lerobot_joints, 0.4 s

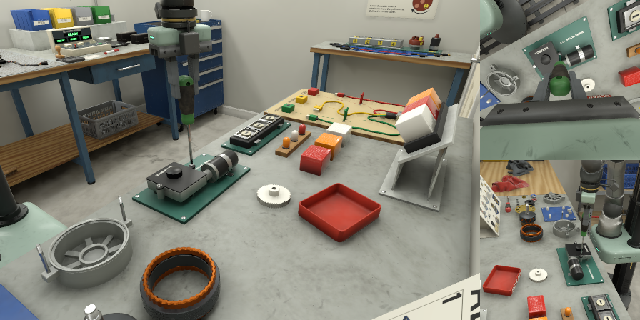R joints -57 17 -2 73 1 90 73, 328 420 225, 0 0 -100, 31 95 0, 31. Torso joints 365. Base. Camera 784 -44 415, -50 72 -48, 82 57 0
{"j1.pos": -56.7, "j2.pos": 17.3, "j3.pos": -1.6, "j4.pos": 72.6, "j5.pos": 0.5, "j6.pos": 90.0, "j7.pos": 73.4, "grip.pos": 28, "t1.pos": 364.9, "forward.pos": 0.0, "left.pos": 0.0, "turn_left.pos": 0.0}

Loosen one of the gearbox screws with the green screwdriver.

{"j1.pos": -50.7, "j2.pos": 17.1, "j3.pos": 6.3, "j4.pos": 73.3, "j5.pos": -1.8, "j6.pos": 89.7, "j7.pos": 21.9, "grip.pos": 20, "t1.pos": 364.7, "forward.pos": 0.0, "left.pos": 0.2, "turn_left.pos": 0.0}
